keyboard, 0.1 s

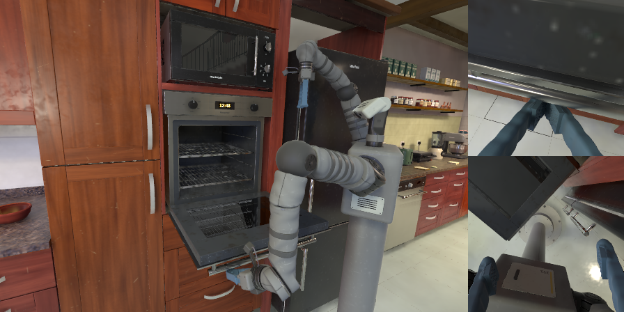R 332 -54 1114, 0 100 0, 17 0 99, 124. L 6 561 706, -55 48 68, 81 8 59, 0. Camera 1418, 1 18 98, 100 -3 0

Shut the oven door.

L> d1 r14 s1 l1
